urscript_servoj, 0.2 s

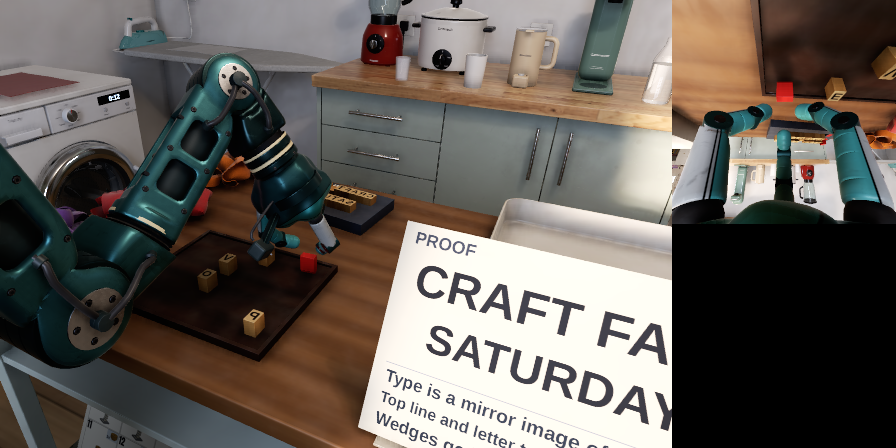R joints 1 13 115 -34 -110 -76, 518 -56 69, 52 6 -85, 32 91 26, 32, tips 0 -25 152, 21 12 153, -21 12 153. Torso joints 689. Base. Camera 1 -355 406, 79 39 -47, 45 -89 2
servoj([0.0198, 0.2300, 2.0052, -0.6019, -1.9212, -1.3204])
rq_move(199)
set_thumb([0.000, -0.025, 0.152])
set_index([0.021, 0.012, 0.153])
set_middle([-0.021, 0.012, 0.153])
set_torso([0.689])
set_base([0.000, 0.000, 0.0000])

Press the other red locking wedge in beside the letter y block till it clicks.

servoj([0.0152, 0.2252, 1.9499, -0.5914, -1.8707, -1.2799])
set_middle([-0.021, 0.012, 0.152])
